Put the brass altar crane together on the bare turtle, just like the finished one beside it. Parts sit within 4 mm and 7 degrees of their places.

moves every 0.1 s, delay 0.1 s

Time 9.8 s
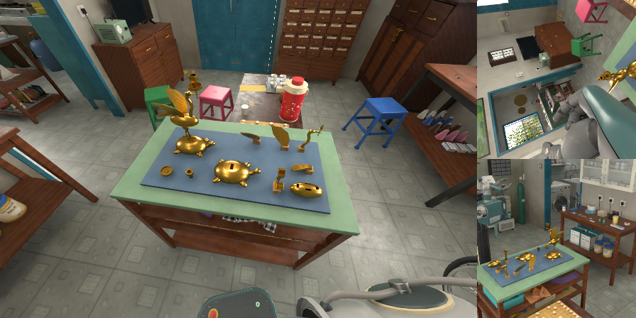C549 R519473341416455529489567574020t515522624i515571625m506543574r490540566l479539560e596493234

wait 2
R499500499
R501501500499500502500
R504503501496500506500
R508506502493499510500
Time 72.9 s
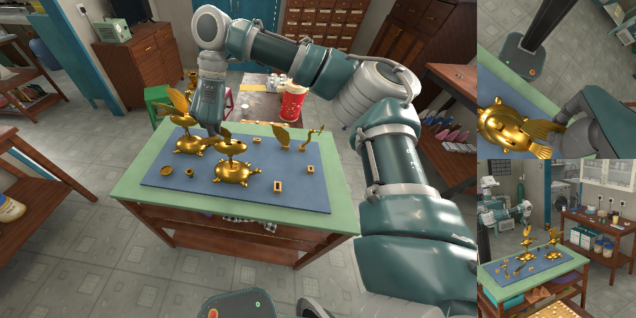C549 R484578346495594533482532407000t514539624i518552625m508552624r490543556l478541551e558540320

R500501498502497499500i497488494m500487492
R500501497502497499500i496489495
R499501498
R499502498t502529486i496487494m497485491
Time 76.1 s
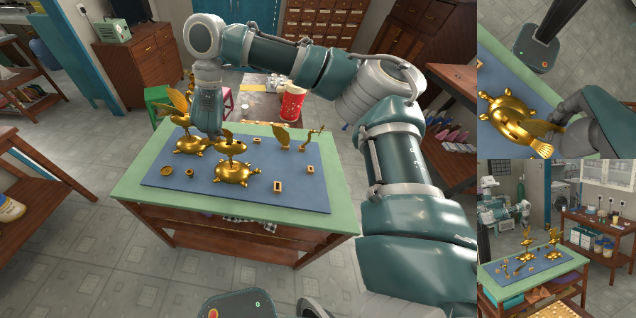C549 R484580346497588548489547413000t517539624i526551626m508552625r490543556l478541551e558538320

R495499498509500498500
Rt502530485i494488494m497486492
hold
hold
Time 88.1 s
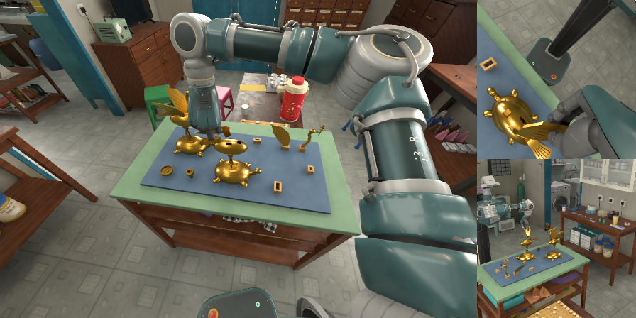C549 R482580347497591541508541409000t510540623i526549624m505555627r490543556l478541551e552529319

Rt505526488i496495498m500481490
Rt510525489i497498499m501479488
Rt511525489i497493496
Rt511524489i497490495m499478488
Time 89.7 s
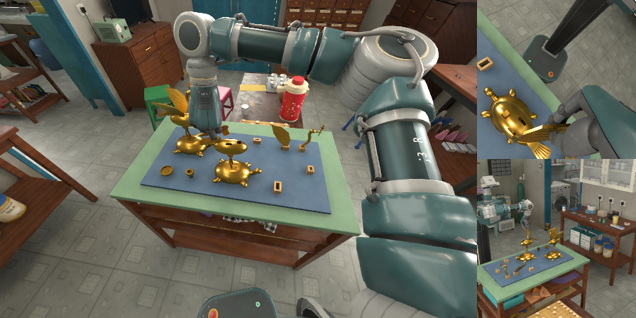C549 R483579346495591541503542409000t511541624i525550625m508555627r490543556l478542551e554529318

R501497498501505504500t510512496m500490494
R501497498501504504500t506512496m501494497
R500498498500503503500m501496498
Rt502511496
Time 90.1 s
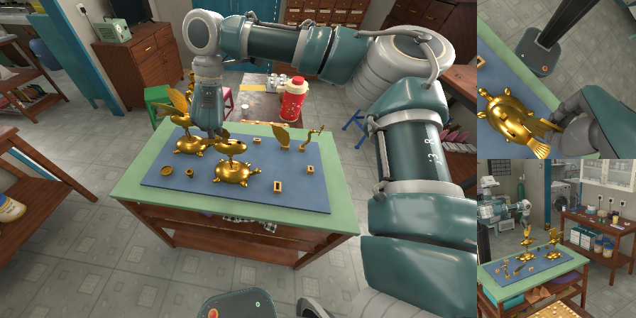C549 R483579346492590542494542409000t518538625i524553626m506551625r490543556l478542551e558529317

hold
Rt501511496i498491497
Ri498492497
Rm500496498
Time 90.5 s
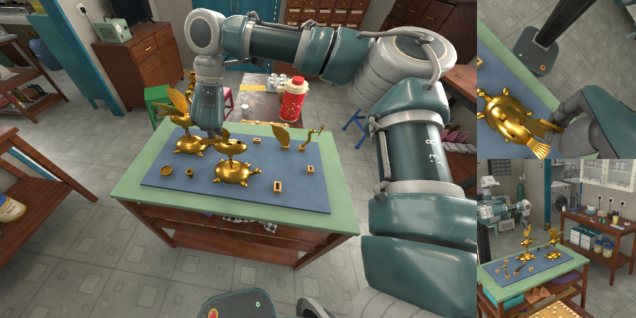C549 R483579346492590542493542409000t517538625i524553626m506551625r490543556l478542551e559529317

hold
hold
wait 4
Rt501511496i499493497m499497498
hold
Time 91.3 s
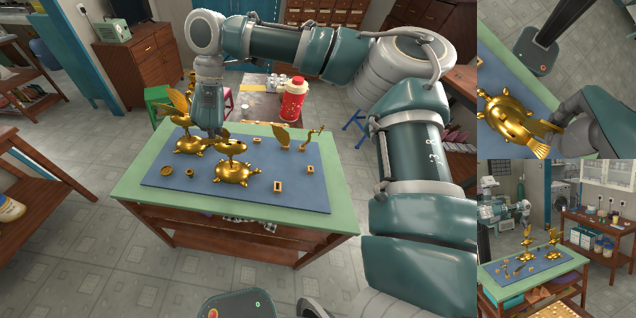C549 R483579346492590542493542409000t517537625i524552626m506551625r490543556l478542551e558529317

hold
R499500498502500498500
R498501497504501495500
R497502497504501494500
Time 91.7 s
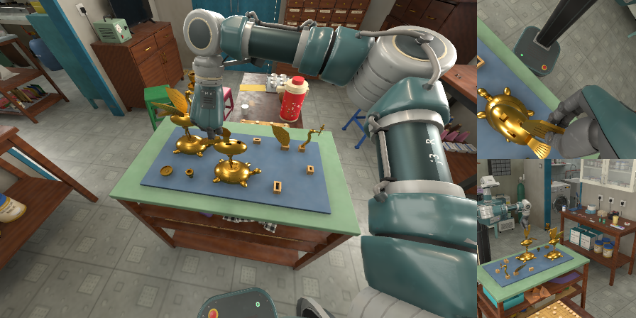C549 R483579346493590543494542410000t516538624i525552626m506552625r490543556l478542551e558529317

R497502497504502493500
R498502497505502493500
R498501496505501493500
R498500497
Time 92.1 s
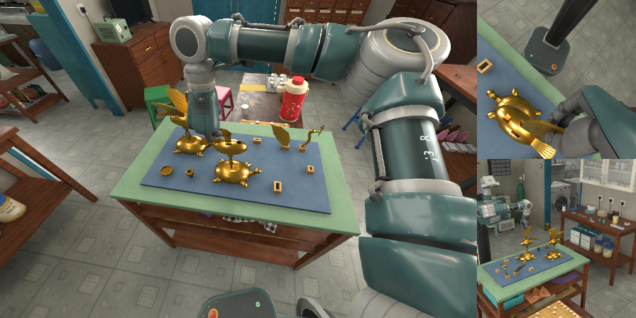C549 R483580345504587549496549413000t516538624i525552626m506552625r490543556l478542551e554527317

R498500498501500498500
Rt500511497m500496499
hold
hold
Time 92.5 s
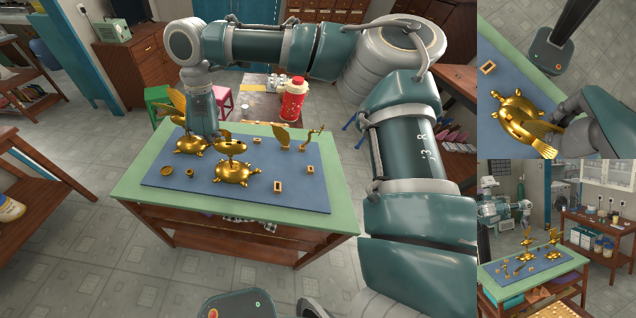C549 R483580345506586551498551414000t516538625i525552626m506552625r490543556l478542551e552526318

R500500499500503502500
R500501499499506505500
R501504499499505505500
R500506499
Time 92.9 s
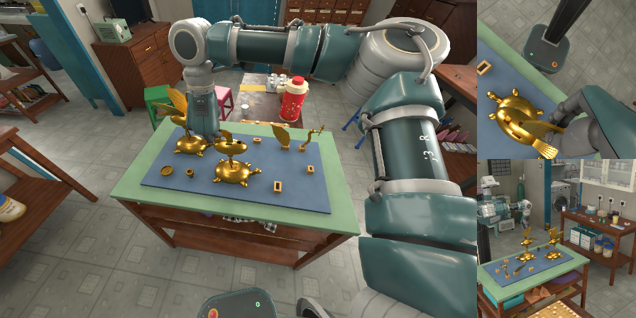C549 R483580345506587550493550414000t516538625i525552625m506553626r490543556l478542551e554527318

R499505499
hold
R499501499
hold
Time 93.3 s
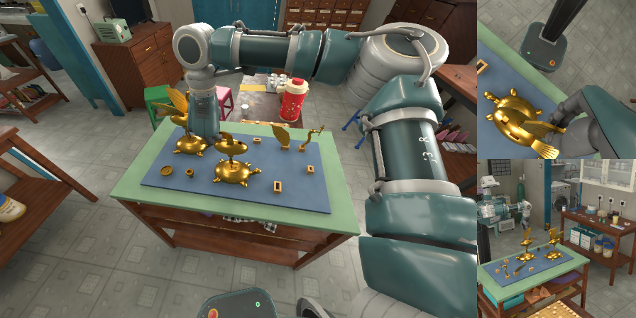C549 R483582345505587549490550414000t515538625i525551625m506553626r490543556l478542551e555528318

hold
hold
R499499499500500501500e501498499
R498498499501501503500
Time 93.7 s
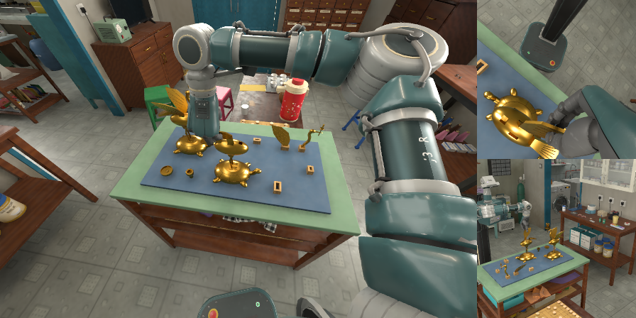C549 R483583345504587549490550414000t515538625i524551625m506553626r490543556l478542551e555528318

R498497499501501505500
R498497499501501506500
R499498499501500507500
R501500498502500507500
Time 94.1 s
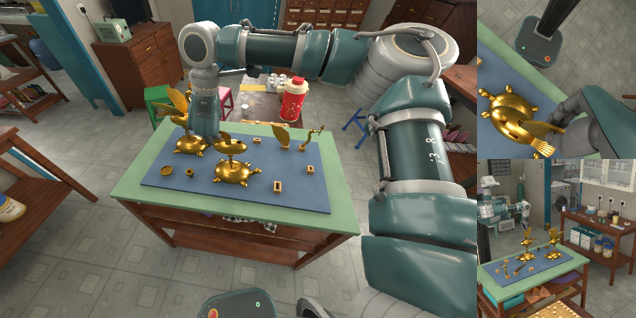C549 R482582346499586550485550414000t515538625i525552625m506553626r490543556l478542551e558528317

R503501498502500506500
R503503498501500504500t502512496i498494498m500494497
R501503498
R500502499500500501500
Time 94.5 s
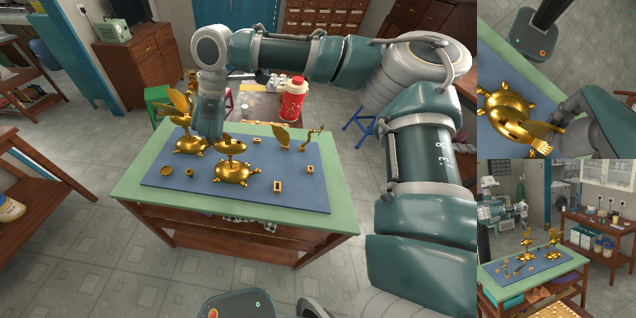C549 R483583345492585552481550415000t516538625i525552626m506553626r490543556l478542551e563530316

R499500499
hold
hold
R499500498
R499502498501499499500
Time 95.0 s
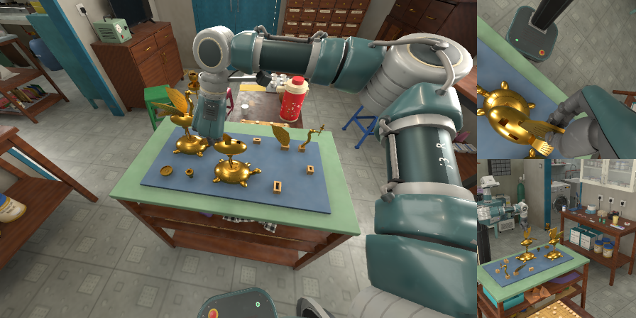C549 R484583345492585552481550415000t516538625i524552626m507553626r490543556l478542551e564531316

R499504498501498498500
R498505498501499498500
R498506498501500498500
R499505498
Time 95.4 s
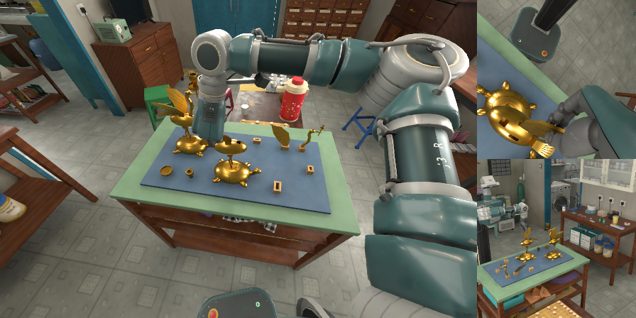C549 R483585345493585552483551416000t516538625i524552626m507553626r490543556l478542551e563531317

R499504499500500499500
R499503499
hold
hold
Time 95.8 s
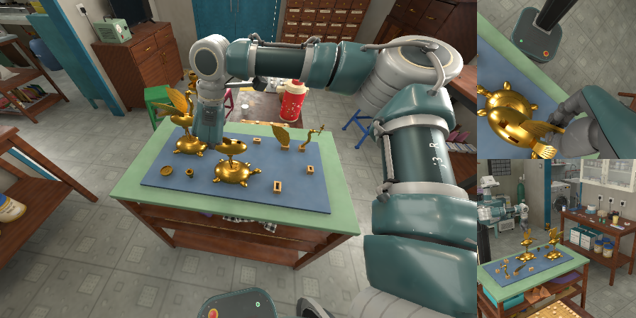C549 R483587345494585553484551416000t516538625i524552626m507553626r490543556l478542551e562532317

hold
Rt501507498i499497499m500497498
R500500499t500501500i500499500m500499500
Rt500499500i500501500m500501500
Rt500498500i500502500m500502500
Rt500498500i500504500m500503500
Rt500498500i500503500m500503500
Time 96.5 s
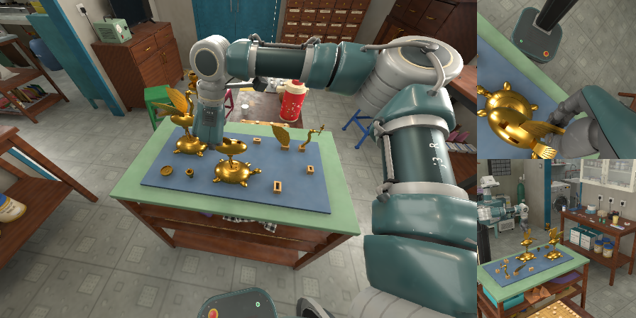C549 R483587345494585553484551416003t515536625i524553626m507554626r490543556l478542551e563532317

Rt500493500i500510500m500508500r500499502l500499501
Rt500492500i500511500m500510500r500498506l501498505
Rt500495499m500508499r500499505l501497505
Rr500499503l500499504
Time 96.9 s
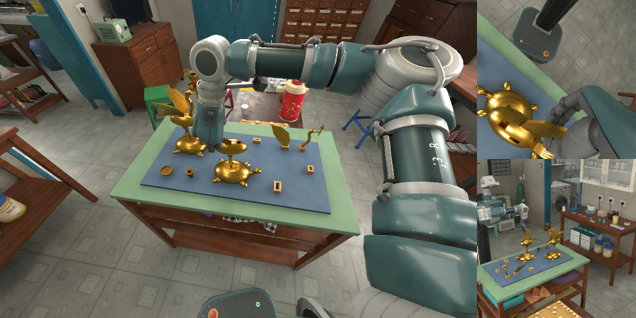C549 R483587345494585553484551416019t515529625i524563626m507563626r490541559l478541554e563532317

Ri499501500r500498504l500500503
Rl500500503
Rl501500502
Rr500500502
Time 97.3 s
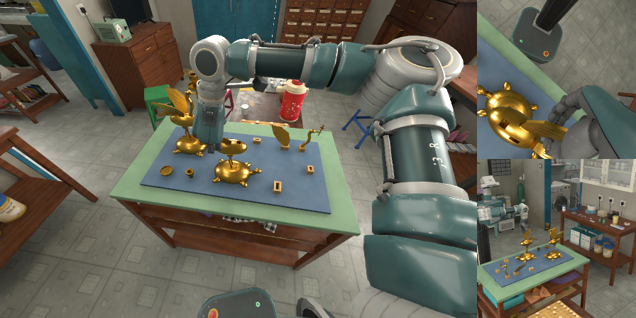C549 R483587345494585553484551416022t515529624i524566626m507565625r490539563l478540557e563532317

R500494495l501500501
R501482488r500501501e502489496
R506471483r500501501e508483492
R517465483l500499501
R528474493
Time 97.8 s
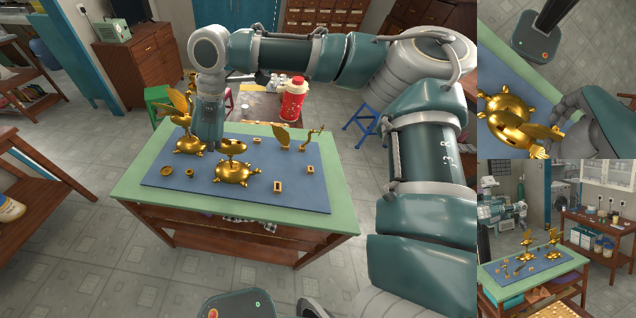C549 R484580341494585553484551416022t515529624i524566626m507565625r490540566l479540559e564528315

R537493511
R535509523497506500500e523511493
R525512522493518501500e514509496
R514508516490527503500e507507499
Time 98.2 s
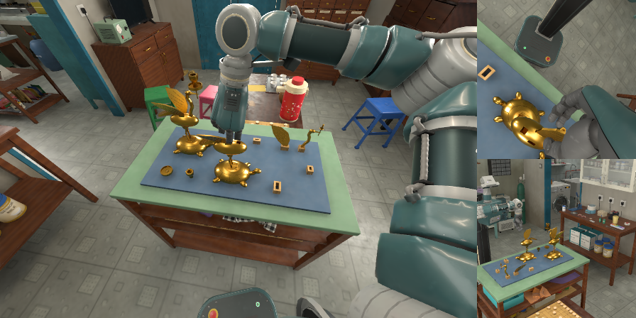C549 R497575343494585553483551416022t515529624i524566626m507565625r490540566l479539560e575528311

R509506511489532503500e505507500
R508506510488533503500e505508500
R508506510488533504500e506508499
R508505511488533504500e507506498
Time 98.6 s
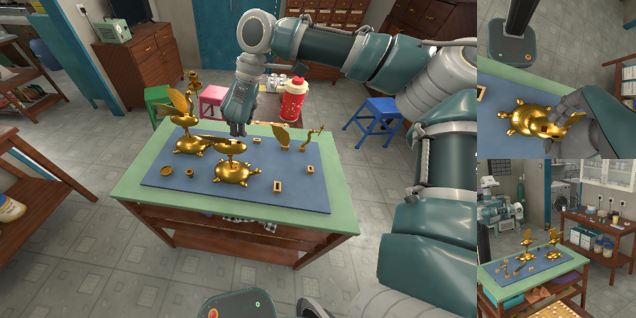C549 R504579350511593536444535425022t515529624i524566626m507565625r490540566l479539560e577531310

R509505511489533504500
R509506511489533504500
R509506511488533504500
R509506511488533504500e510505495
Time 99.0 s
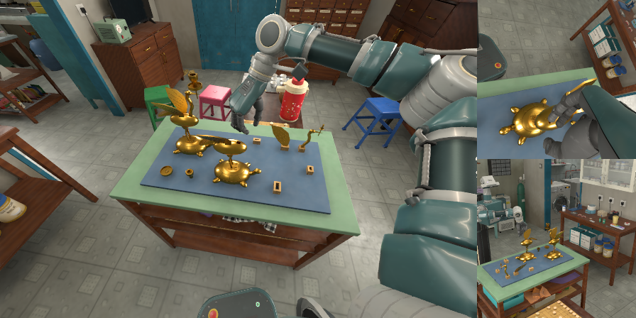C549 R508582354517598512413520455022t515529624i524566626m507565625r490540566l479539560e581534309

R510506510488533504500
R510506510489532504500
R511506511489532504500
R511507511488533504500
